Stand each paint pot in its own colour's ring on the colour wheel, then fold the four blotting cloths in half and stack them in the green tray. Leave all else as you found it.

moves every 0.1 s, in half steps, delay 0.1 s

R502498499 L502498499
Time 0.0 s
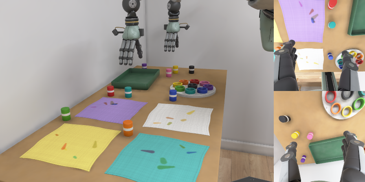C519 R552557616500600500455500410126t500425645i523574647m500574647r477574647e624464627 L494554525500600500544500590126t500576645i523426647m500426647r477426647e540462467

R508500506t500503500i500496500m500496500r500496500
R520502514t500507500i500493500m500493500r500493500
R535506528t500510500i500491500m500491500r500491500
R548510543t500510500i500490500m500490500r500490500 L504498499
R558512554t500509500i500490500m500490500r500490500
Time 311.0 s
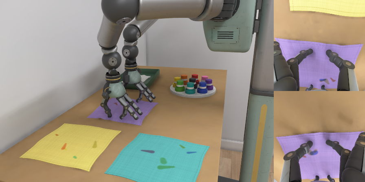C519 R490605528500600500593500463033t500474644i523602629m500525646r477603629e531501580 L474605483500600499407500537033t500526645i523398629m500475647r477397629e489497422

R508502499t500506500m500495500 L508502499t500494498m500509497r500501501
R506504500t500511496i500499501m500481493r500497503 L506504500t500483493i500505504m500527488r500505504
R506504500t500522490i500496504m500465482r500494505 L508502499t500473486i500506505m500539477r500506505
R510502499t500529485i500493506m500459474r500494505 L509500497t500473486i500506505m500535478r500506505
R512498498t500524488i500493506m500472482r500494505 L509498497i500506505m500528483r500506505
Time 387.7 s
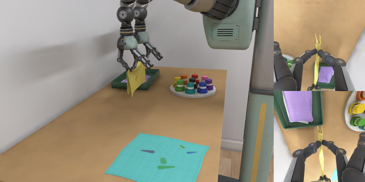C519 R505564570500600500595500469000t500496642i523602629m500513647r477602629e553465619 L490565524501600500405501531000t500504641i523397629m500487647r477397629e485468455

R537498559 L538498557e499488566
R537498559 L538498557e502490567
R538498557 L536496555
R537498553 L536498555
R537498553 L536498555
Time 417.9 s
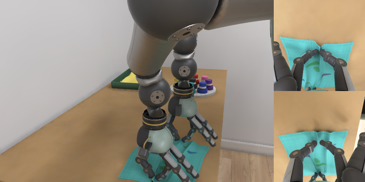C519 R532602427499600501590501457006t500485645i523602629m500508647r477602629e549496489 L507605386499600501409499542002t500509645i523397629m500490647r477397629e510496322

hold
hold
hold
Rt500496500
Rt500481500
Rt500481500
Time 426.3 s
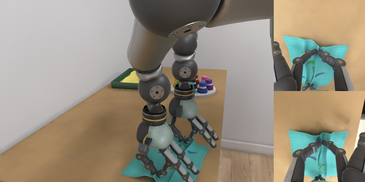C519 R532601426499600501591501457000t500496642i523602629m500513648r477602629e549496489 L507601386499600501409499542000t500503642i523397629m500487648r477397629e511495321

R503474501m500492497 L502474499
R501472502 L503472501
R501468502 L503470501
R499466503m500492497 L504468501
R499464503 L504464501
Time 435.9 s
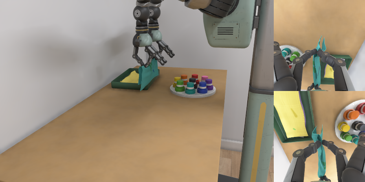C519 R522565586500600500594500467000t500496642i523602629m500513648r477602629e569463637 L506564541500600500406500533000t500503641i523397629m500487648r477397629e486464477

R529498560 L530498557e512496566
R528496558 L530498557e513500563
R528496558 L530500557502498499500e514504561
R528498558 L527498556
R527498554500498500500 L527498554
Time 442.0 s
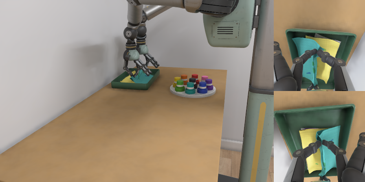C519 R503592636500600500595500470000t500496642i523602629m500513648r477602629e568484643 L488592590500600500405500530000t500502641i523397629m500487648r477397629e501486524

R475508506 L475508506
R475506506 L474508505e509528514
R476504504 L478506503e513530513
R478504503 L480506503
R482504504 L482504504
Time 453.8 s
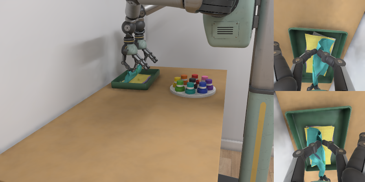C519 R502584637500600500595500470000t500496642i523602629m500513648r477602629e570480644 L488584591499600500405500530000t500502641i523397629m500487648r477397629e500485522

R516512492 L514512491
R518514492 L518514492
R520514491 L520516491
R518514492e506504504 L520516491
R518516492e503506503 L518516492
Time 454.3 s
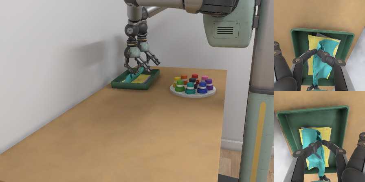C519 R507588635500600500595500470000t500496642i523602629m500513648r477602629e572482646 L492588589499600500405499530000t500502641i523397629m500487648r477397629e498487520

R518516492e503508503 L518516492
R519518494 L518518492
R519518494 L516518492
R516518492 L515518493
R515518493 L514518491
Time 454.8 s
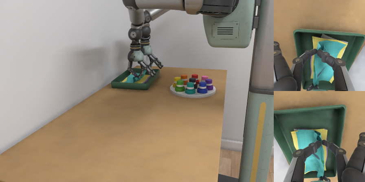C519 R511593634500600500595500470000t500496642i523602629m500513648r477602629e574484647 L497593588499600500405499530000t500502641i523397629m500487648r477397629e498490520

R513516494 L512516492
R511512494 L511514494
R509508495 L509510495
R507504496 L507506496
R503502497
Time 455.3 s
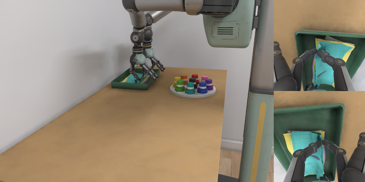C519 R513597633500600500595500470000t500497642i523602629m500513648r477602629e575486648 L499597587499600500405499530000t500502641i523397629m500487648r477397629e498493520

hold
hold
hold
Lt500508502m500502499
hold
Lt500508502
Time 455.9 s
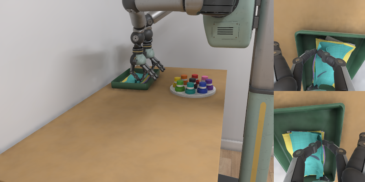C519 R513597633500600500595500470000t500497642i523602629m500513648r477602629e575486648 L499597587499600500405500530001t500506642i523397629m500488647r477397629e498493520

Lt500509502
Lt500509502
Lt500509502
Lt500509501
Lt500508501
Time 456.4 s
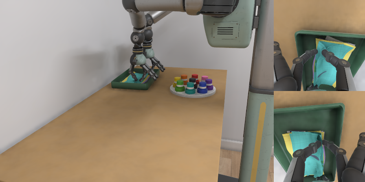C519 R513597633500600500595500470000t500497642i523602629m500513648r477602629e575486648 L499597587499600500405500530012t500518645i523397629m500488647r477397629e498493520

Lt500508501
Lt500508500
Lt500508500
Lt500508500
Lt500508500
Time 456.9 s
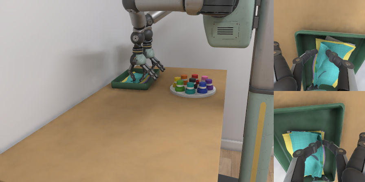C519 R513597633500600500595500470000t500497642i523602629m500513648r477602629e575486648 L499597587499600500405500530023t500529645i523397629m500488647r477397629e498493520

hold
Lt500503500
hold
L503496497
L503490497
L503484497
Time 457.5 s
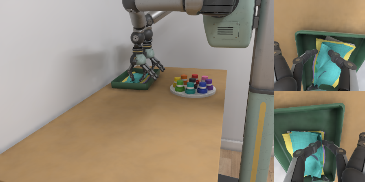C519 R513597633500600500595500470000t500497642i523602629m500513648r477602629e575486648 L499597587500600500405500530028t500534645i523397629m500488647r477397629e498492520

L505482496
L507482496
L505480496
L505482496
L505484496
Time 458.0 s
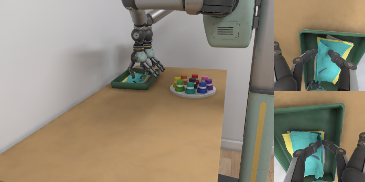C519 R513597633500600500595500470000t500497642i523602629m500513648r477602629e575486648 L500592587499600500405499530028t500534645i523397629m500488647r477397629e497489519

hold
hold
L501498496
hold
Rt500497502m500500499
Rt500490503m500503499
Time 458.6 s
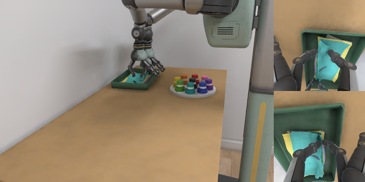C519 R513597633500600500595500470000t500496642i523602629m500514648r477602629e575486648 L500591587499600500405500530028t500534645i523397629m500488647r477397629e497489519

Rm500503499
hold
Rm500504499
Rm500504500
Rm500505500
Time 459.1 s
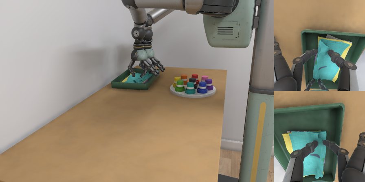C519 R513597633500600500595500470013t500487644i523602629m500518646r477602629e575486648 L500591587499600500405500530028t500534645i523397629m500488647r477397629e497489519

Rm500505500
hold
Rm500502500
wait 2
R505498496
R511496494
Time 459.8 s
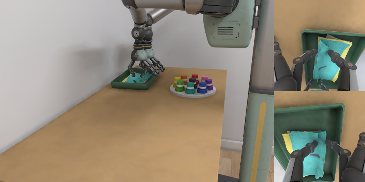C519 R513597633500600500595500470018t500487645i523602629m500523646r477602629e575486648 L500591587499600500405500530028t500534645i523397629m500488647r477397629e497489519

R516494492
R520494491
R520488491
R519482494
R511476496
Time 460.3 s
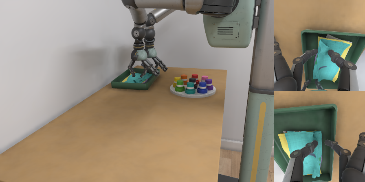C519 R518595632500600500595500470018t500487645i523602629m500523646r477602629e579485650 L500591587499600500405500530028t500534645i523397629m500488647r477397629e497489519

R506472498
R498468501
R497470503
R496470506
R496472506
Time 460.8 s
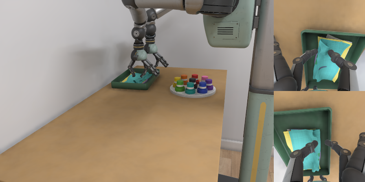C519 R518588633500600500595500470018t500487645i523602629m500523646r477602629e581481651 L500591587499600500405500530028t500534645i523397629m500488647r477397629e497489519

R493472504
R495472504
R497472503e496482495
R497476503
R496482501
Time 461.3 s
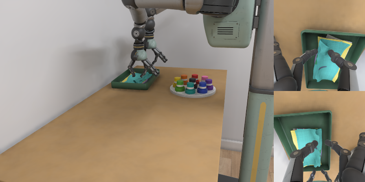C519 R517581634500600500595500470018t500487645i523602629m500523646r477602629e582477650 L500591587499600500405500530028t500534645i523397629m500488647r477397629e497489519

R498488501
hold
hold
hold
Lt500511500
L501498497
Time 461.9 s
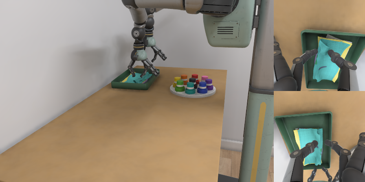C519 R516579635500600500595500470018t500487645i523602629m500523646r477602629e582476650 L500591587499600500405500530028t500534645i523397629m500488647r477397629e497489519

Lt500509500
hold
hold
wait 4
L497500497
L493502498
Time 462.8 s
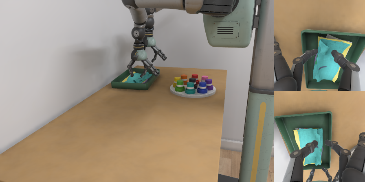C519 R516579635500600500595500470018t500487645i523602629m500523646r477602629e582476650 L500591587499600500405499530038t500544645i523397629m500488647r477397629e497489519

L489504498501500502500
L487506498
L485506499501500504500
L487508498
L492512496
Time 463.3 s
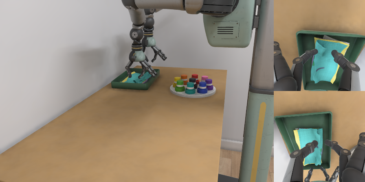C519 R516579635500600500595500470018t500487645i523602629m500523646r477602629e582476650 L497593587498600500405498530038t500544645i523397629m500488647r477397629e497490519

L495516497
L497512499
L501508497
hold
hold
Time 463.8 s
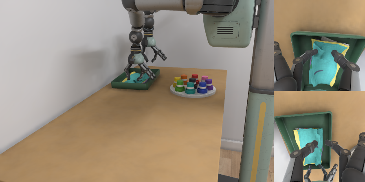C519 R516579635500600500595500470018t500487645i523602629m500523646r477602629e582476650 L496596587497600500405497530038t500544645i523397629m500488647r477397629e497492519

hold
L501500497
hold
L501502497
hold
L501502496
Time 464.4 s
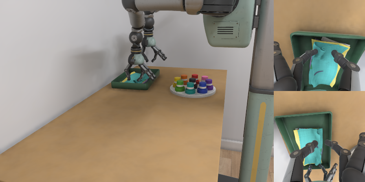C519 R516579635500600500595500470018t500487645i523602629m500523646r477602629e582476650 L496597587497600500405497530038t500544645i523397629m500488647r477397629e497492520

hold
L501502497
hold
L501500497
L501500497
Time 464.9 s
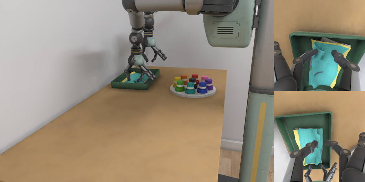C519 R516579635500600500595500470018t500487645i523602629m500523646r477602629e582476650 L496597587497600500405497530038t500544645i523397629m500488647r477397629e497493520

L501502496
hold
L499500498
hold
hold
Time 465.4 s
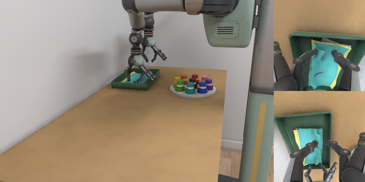C519 R516579635500600500595500470018t500487645i523602629m500523646r477602629e582476650 L495598587497600500405497530038t500544645i523397629m500488647r477397629e498493520

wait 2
L501500496
hold
L501502497
hold
L501502497
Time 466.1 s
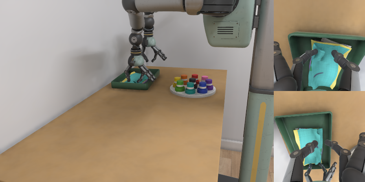C519 R516579635500600500595500470018t500487645i523602629m500523646r477602629e582476650 L495599587497600500405497530038t500544645i523397629m500488647r477397629e498494520

hold
hold
L503500497
L503502497
L501502497
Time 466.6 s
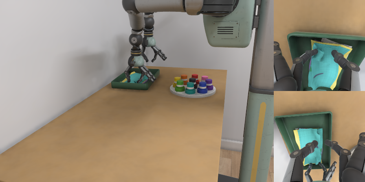C519 R516579635500600500595500470018t500487645i523602629m500523646r477602629e582476650 L496599587497600500405497530038t500544645i523397629m500488647r477397629e498494520

hold
L501502496
hold
hold
L501500497
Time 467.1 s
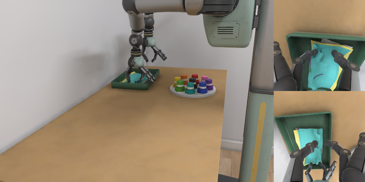C519 R516579635500600500595500470018t500487645i523602629m500523646r477602629e582476650 L495600587497600500405497530038t500544645i523397629m500489647r477397629e498495520

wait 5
L501500497
L501502497
hold
hold
L501500496
L501502496
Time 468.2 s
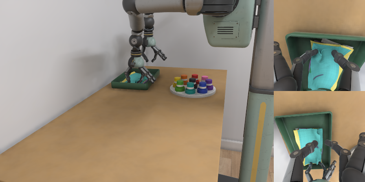C519 R516579635500600500595500470018t500487645i523602629m500523646r477602629e582476650 L495601587497600500405497530038t500544645i523397629m500489646r477397629e498495520

hold
hold
hold
Lt500510499
hold
hold
